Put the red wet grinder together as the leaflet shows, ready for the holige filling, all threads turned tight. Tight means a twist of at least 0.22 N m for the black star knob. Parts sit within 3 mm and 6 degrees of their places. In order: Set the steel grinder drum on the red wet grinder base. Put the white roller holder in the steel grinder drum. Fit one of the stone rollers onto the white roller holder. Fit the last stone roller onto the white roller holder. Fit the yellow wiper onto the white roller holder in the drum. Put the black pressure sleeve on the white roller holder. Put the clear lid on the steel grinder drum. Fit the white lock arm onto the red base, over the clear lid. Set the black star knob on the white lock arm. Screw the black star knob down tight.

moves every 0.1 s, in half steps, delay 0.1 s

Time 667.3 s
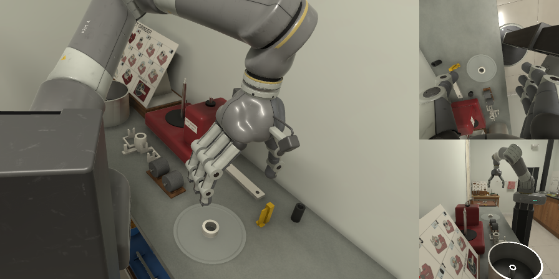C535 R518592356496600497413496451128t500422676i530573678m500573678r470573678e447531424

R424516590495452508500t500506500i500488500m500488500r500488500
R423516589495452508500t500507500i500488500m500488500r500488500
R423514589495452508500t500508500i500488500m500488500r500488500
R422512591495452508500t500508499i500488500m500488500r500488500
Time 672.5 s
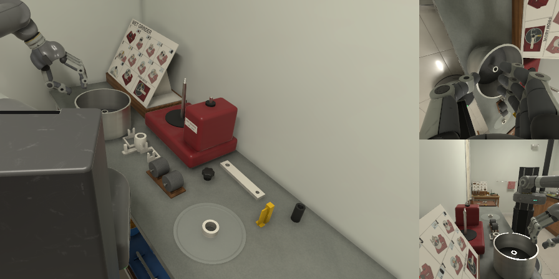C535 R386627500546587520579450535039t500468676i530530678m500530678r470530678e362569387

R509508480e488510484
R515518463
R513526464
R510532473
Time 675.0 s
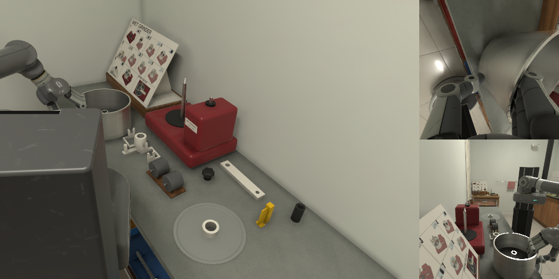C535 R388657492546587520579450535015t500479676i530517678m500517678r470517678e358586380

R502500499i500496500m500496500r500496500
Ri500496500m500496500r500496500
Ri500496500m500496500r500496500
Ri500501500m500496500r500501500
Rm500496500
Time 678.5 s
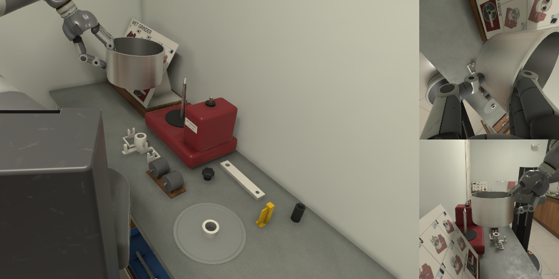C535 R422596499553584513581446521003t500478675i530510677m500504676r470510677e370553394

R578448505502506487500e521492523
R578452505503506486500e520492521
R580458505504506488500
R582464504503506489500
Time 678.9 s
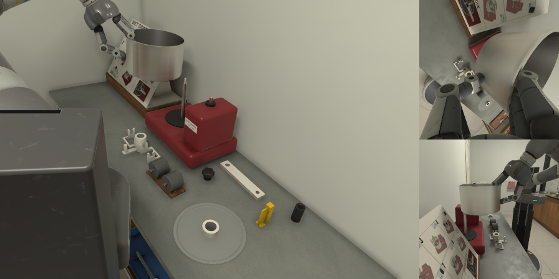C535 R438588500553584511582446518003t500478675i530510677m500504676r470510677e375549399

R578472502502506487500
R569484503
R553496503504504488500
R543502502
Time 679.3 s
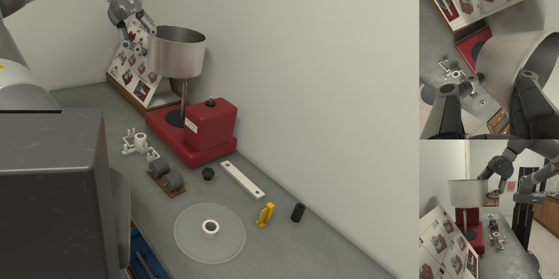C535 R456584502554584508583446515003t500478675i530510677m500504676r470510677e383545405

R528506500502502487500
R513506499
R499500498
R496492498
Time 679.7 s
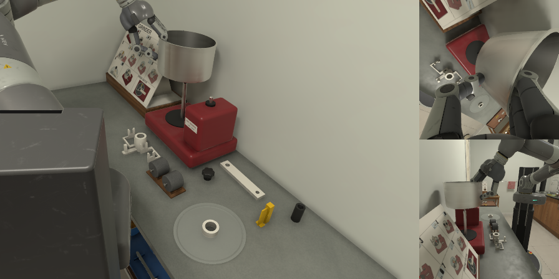C535 R463588502554584507583446513003t500478675i530510677m500504676r470510677e386546408

hold
R500488496502500485500
R498488497503500482500
R496488498503500482500
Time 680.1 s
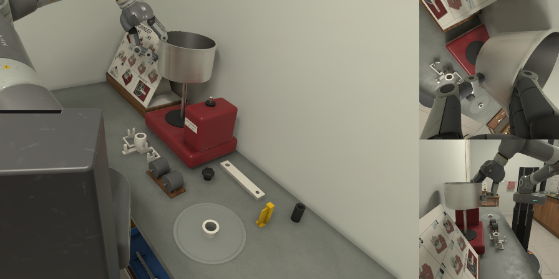C535 R463588502555583508582444513003t500478675i530510677m500504676r470510677e384547408

hold
R498488497503502486500
Re496514500
R498490497502500487500e495510503
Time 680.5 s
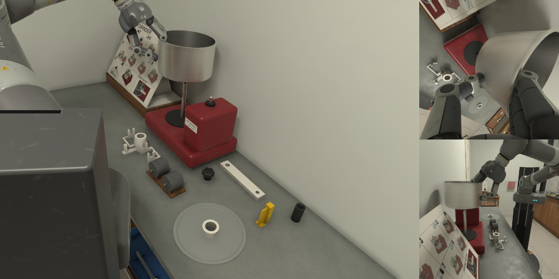C535 R463588502557582508581442512003t500478675i530510677m500504676r470510677e384548407

Re494510501
Re494514501
R498488497503500486500e490514503
Re492516502
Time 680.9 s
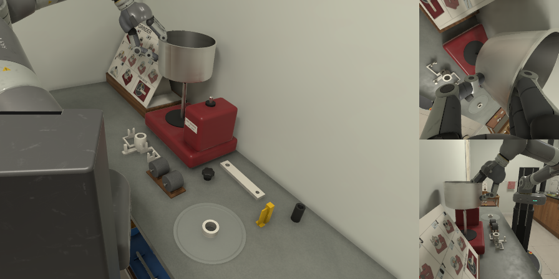C535 R463588503557582508581442512003t500478675i530510677m500504676r470510677e384548407

Re492516502
R497496495e488518503
R499506494e486522504
R499510494e487522505
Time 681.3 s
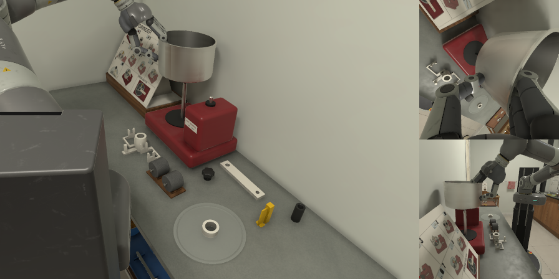C535 R463589502558581508580442511003t500478675i530510677m500504676r470510677e384548407

R500508496e487522505
R499510494e487524505
R497510495e487526505
R498510497e487528505
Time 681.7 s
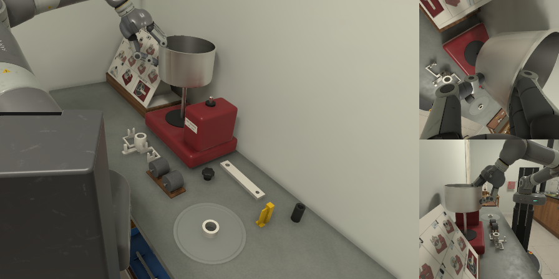C535 R464594502558581508581442511003t500478675i530510677m500504676r470510677e383550407

R498510497e487526505
R499512494e487526505
R497514495e487528505
R498518497e485532507
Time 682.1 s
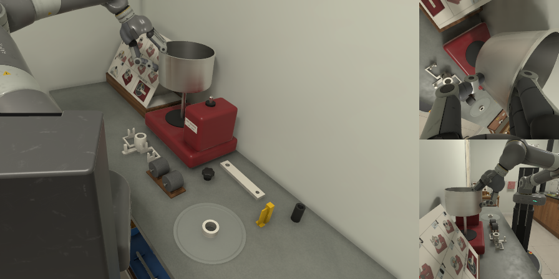C535 R464598502558581508581442512003t500478675i530510677m500504676r470510677e382552407

R496524498e485536507
R498532497e484540505
R497540495503498489500e484544505
R497540495e484544505
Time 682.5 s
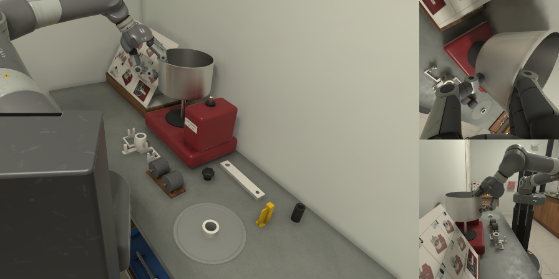C535 R464606502558581508580442511003t500478675i530510677m500504676r470510677e381556408

R497542495e486544504
R496542498e486544504
R496542498e486548504
R498542497e488546503
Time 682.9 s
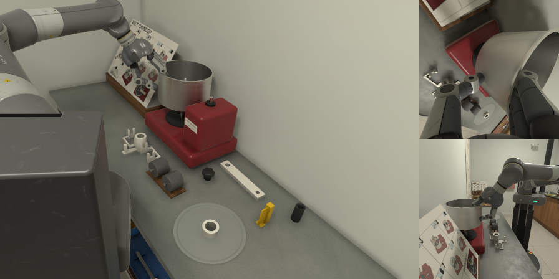C535 R464618502557582508581442512003t500478675i530510677m500504676r470510677e380563408

R497542495e489548502
R497534495e489544502
R495526496e491538501
R497518495e492534502
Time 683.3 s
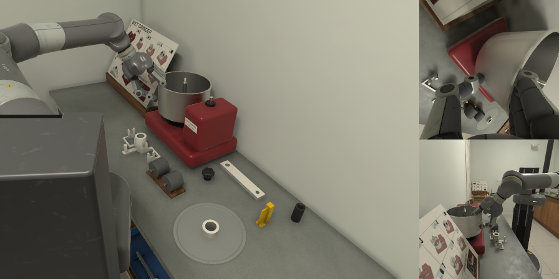C535 R464630502557582508581442512003t500478675i530510677m500504676r470509677e379569408

R498512497e492532502
R498506497e492528502
R497508495e491532501
R498508497e493530500
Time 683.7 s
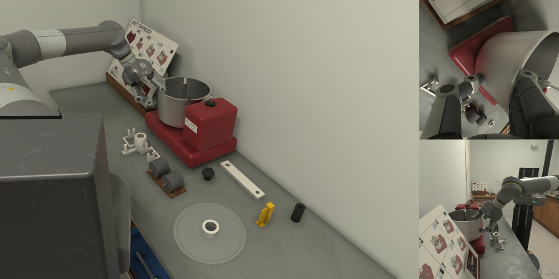C535 R464635502557582508581442512003t500478675i530510677m500504676r470509677e379572409

R498504497e496530500
R497502495e496528500
Re494524501
Re493520504
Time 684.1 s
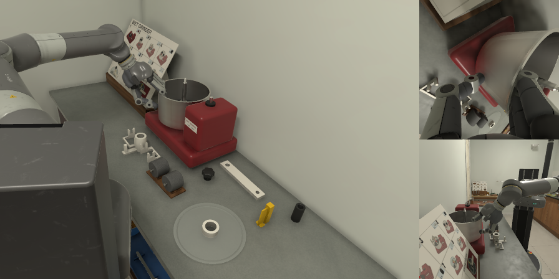C535 R464637502558581508580441512002t500478675i530510677m500504676r470510677e379574408

Re493520504
hold
hold
R500508500499500503500t500522491i500489495m500493496r500489495
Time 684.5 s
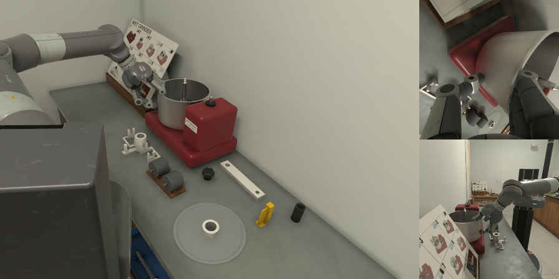C535 R464637502559581509580441512002t500478675i530510677m500504676r470510677e378574408

R500506500t500507498i500496499m500498499r500496499
R499504498t500498500i500501500m500501500r500501500
Rt500497500i500502500m500501500r500502500
R497502499t500496500i500502499m500503499r500502499
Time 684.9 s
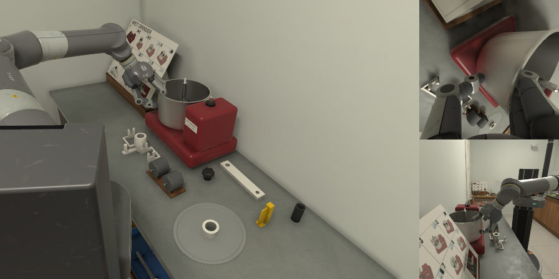C535 R464637502556583508582444512004t500478675i530512678m500506676r470511678e380572409

R497500499t500495500i500503499m500503499r500503499
R497498499t500486501i500515500m500515500r500515500
R499496498i500519500m500521502r500519500
R500496500t500493501i500517501r500517501
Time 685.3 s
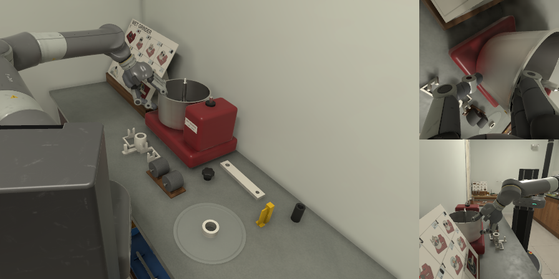C535 R463637502557582508581442512015t500472675i530517677m500511675r470517677e379573408

R500496500t500500501i500506501m500511502r500506501
Rt500504500
Ri500497500r500498500
R502500499t500502500i500498500
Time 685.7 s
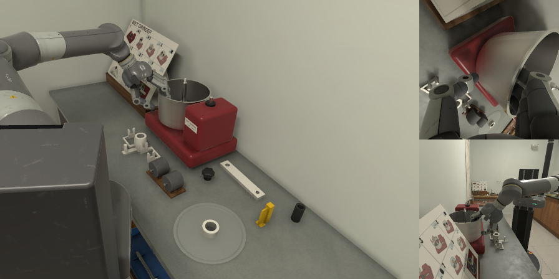C535 R463636502558581508580442512038t500467676i530531678m500529678r470531678e379573408

hold
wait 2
R501474502t500491500i500509500m500509500r500508500
R503444501t500488500i500512500m500513500r500511500
R504418500m500511500
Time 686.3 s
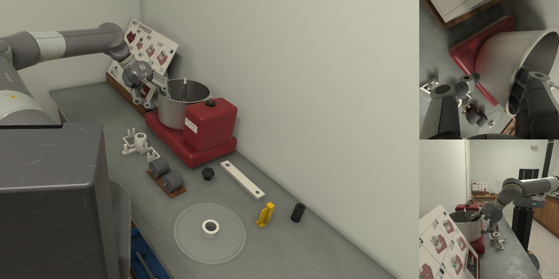C535 R464632502558581509580442512045t500465676i530533678m500533678r470533678e380569408

R503404498r500506500
R500396493498498504500e513442490
R493404481496492509500e509432480
R476454449496484521500e493418453
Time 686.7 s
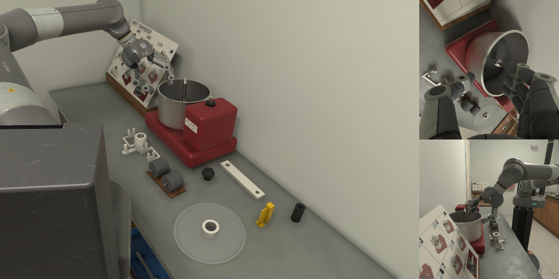C535 R464614501556582509581443513061t500457676i530541678m500541678r470541678e381560406

R462512420492476530500e485412432
R458550411490470534500e494418436
R463570419487470533500
R471582429485472533500
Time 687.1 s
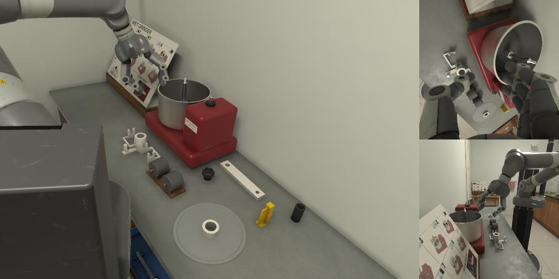C535 R455615484533593513587464533061t500457676i530542678m500541678r470541678e380537391

R477586439483472534500
R489584455483474529500
R500576472486478523500
R507560489490486518500e539504542
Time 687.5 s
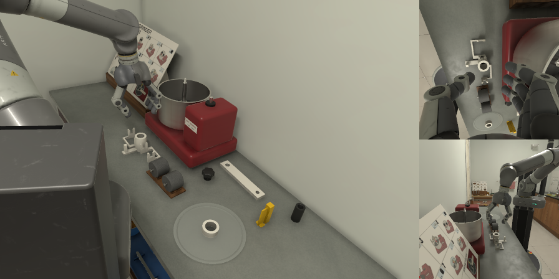C535 R451632472512599507584487552061t500456676i530542678m500541678r470541678e389530393

R509542499493492511500e527512537
R505522501496496505500
hold
hold
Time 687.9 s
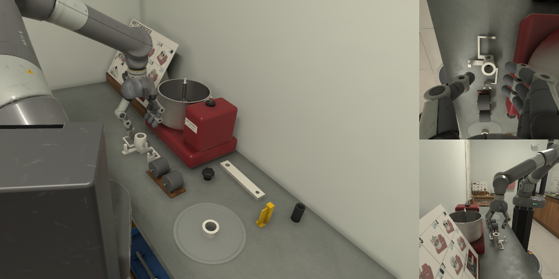C535 R452642471502600501580498560061t500456676i530542678m500541678r470541678e395531400

hold
hold
R502520499
R501540497
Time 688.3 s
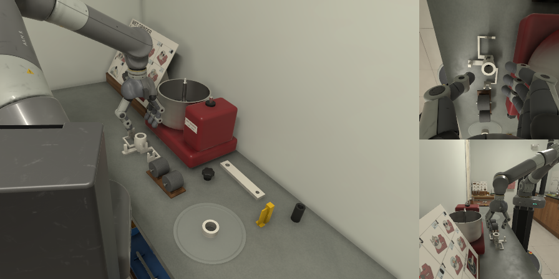C535 R452642471502600501580497560061t500456676i530542678m500541678r470541678e395532401

R501548497
R502544499
R500538500
R500532500
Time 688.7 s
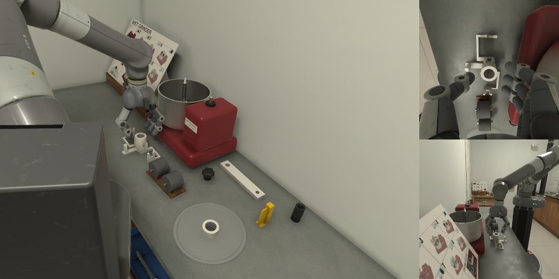C535 R452653471502600501580498559061t500456676i530542678m500541678r470541678e395536404

R500524500
R502516499
R500508500
hold
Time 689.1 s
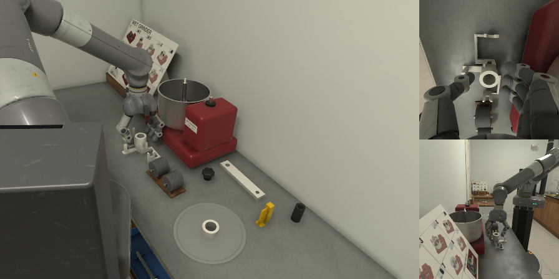C535 R452658471502600501580498559061t500456676i530542678m500541678r470541678e395538406

hold
hold
Rt500508500i500491500m500492500r500492500
Rt500512500i500488500m500488500r500488500
R500500500500498500500t500512500i500488500m500488500r500488500
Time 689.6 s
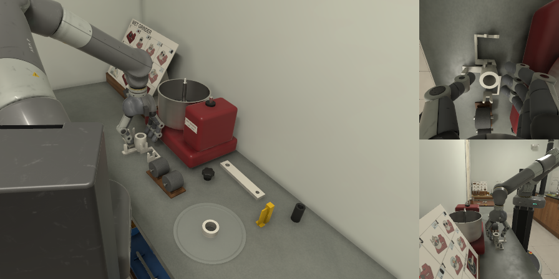C535 R452658471502600501580497559051t500461676i530535678m500535678r470536678e395538406

Rt500504499i500498499m500498499r500498499
Rt500513496i500493498m500494498r500494498
Rt500519493i500491497m500490497r500491497
Rt500524492i500488497m500487497r500488497
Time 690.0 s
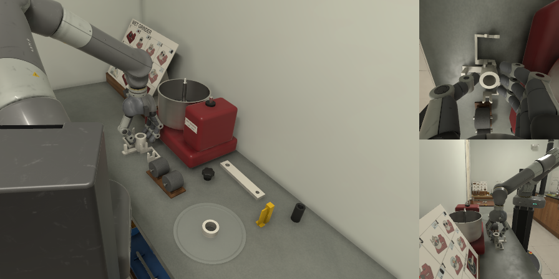C535 R452658471502600501580497560037t500471674i530526677m500531677r470527676e395538406

Rt500520493i500491498m500485496r500491498
Rt500516495i500494499m500481496r500494499
Rt500512497m500484497r500497501
Rt500509498i500498500m500486498r500499501
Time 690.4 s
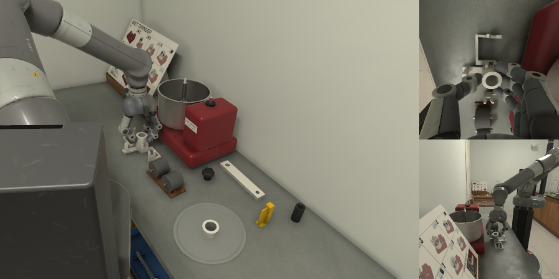C535 R452657471502600501580497560036t500474674i530521676m500534678r470521675e395538406

R500492500500504500500t500505499i500501501m500488498r500502501e495502496
R499474498500508500500t500503500i500503501m500490498r500504501e494494490
R496458498500516500500t500500501i500504501m500491498r500505501e491486485
R491450496501530502500t500499500i500504501m500492498r500505501e486490480
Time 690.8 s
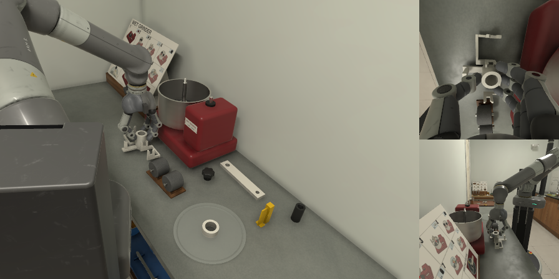C535 R452654471503600501583497556037t500473675i530522676m500533679r470523677e394537404

R488448496500542500500t500499500i500504501m500493499
R485442495500550500500m500494499r500503501
R486432497500556500500t500501500
R488426496498562501500t500503499
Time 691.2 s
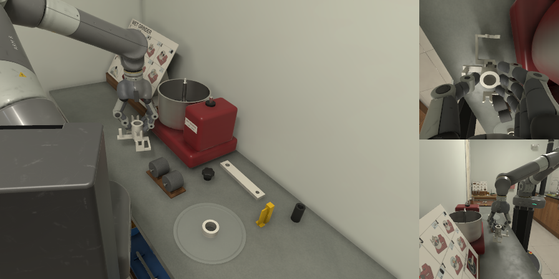C535 R449639469503600501598497519039t500469676i530526677m500531678r470527678e388535397

R487426498498564501500t500504499i500499500m500494499r500499500
R489424502498564501500e481508488
R495424503498564501500
R499424505500566500500
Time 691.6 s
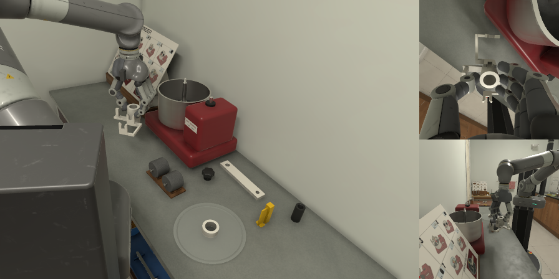C535 R446622469502600499595498470038t500469676i530526677m500530679r470526678e384536394

R503424510500566500500
R508424514498564501500m500495499
R517430520498564501500t500503499i500501500
R525434527498564501500
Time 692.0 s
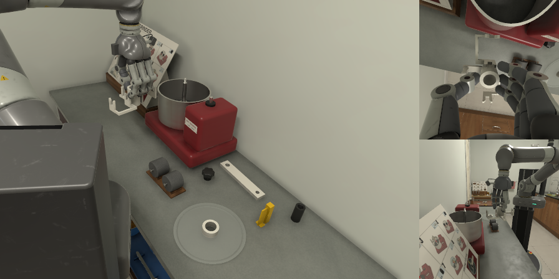C535 R448605472502600498568498427038t500469676i530526677m500531679r470526678e385537396

R536442532498564501500m500496499r500501500
R544450539500564500500
R549462543500564500500m500495498e548526557
R554472547501564502500t500504499i500499500r500499500e556532562
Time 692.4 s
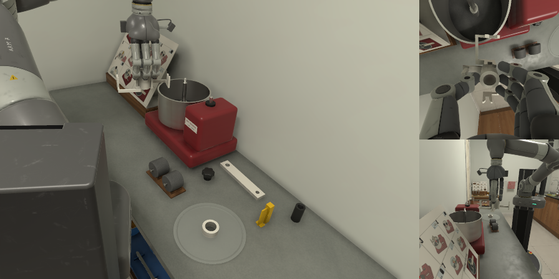C535 R456595479501600497530497405038t500469676i530526677m500531679r470527678e392539404

R557480548501564502500m500494499
R561488547500564500500t500505499m500494499
R561494547502564499500i500499500
R559498548503564501500
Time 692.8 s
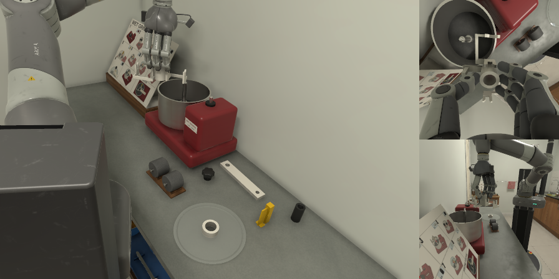C535 R469591490499600496480496402038t500469676i530526677m500531678r470526678e406546417

R558500547503562501500t500504499
R556504543502558499500t500503500i500501501m500495499
R546504538503550501500t500502500i500501500r500501500e566520524
R538502533503542501500i500501500m500496499e558510514
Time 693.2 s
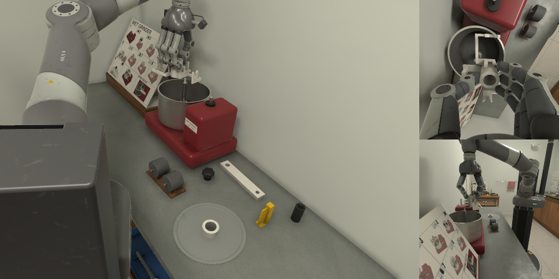C535 R481592500498600497438497422038t500469676i530526678m500531679r470526678e423554427

R531502524503532501500t500502499i500501500
R522504517502522499500r500501500
R511504510502512499500t500502499m500497499
R502502503
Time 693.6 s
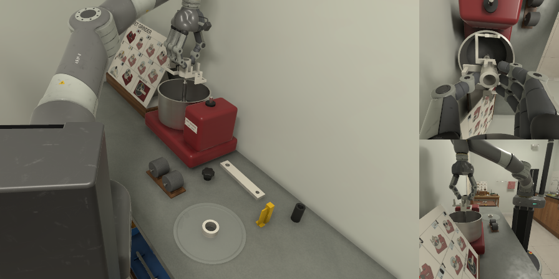C535 R487593505498600498421497438039t500468676i530526678m500531679r470527678e435557430

Rt500504499m500496499
R500498500503500501500t500505499i500499500m500495499r500499500
hold
hold
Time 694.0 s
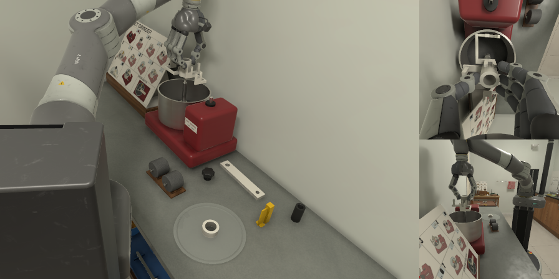C535 R487593505497600499421497439038t500469676i530526678m500531678r470527678e435557430

Rt500504499
Rt500503499i500501500m500495499
Rt500502499r500501500
R502506499499500498500t500501500m500496499
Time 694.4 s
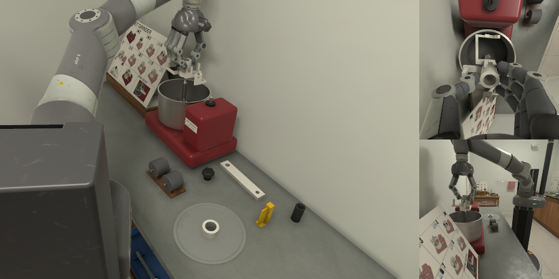C535 R487593505498600499421498438038t500469676i530526678m500531679r470526678e435557430

R504520500497498495500
R504534502497496495500t500503500m500495499
R501546502t500504499r500499500
R500548500
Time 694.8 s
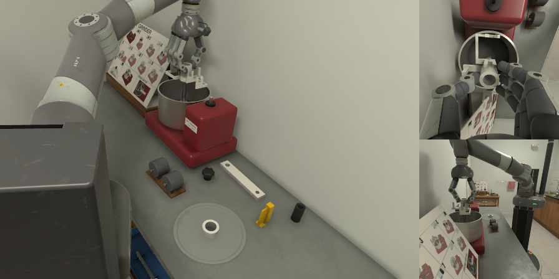C535 R488600506500600497422498437039t500469676i530527678m500530678r470527678e433562432

R500542500t500503499m500496499
R502534499r500501500
R499528498t500502499
R499528498
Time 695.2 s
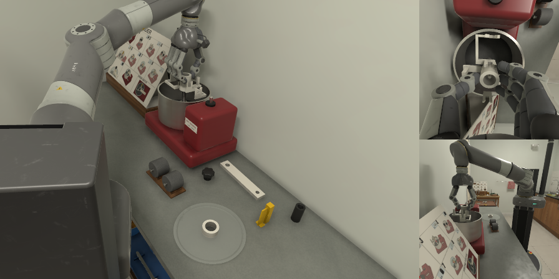C535 R488608506500600497422499437039t500469676i530527678m500531679r470527678e430567432

R500534500m500497499
R500538500t500503499m500495499r500499500
R500538500t500505499i500499500
R500534500t500506499m500494499r500498500
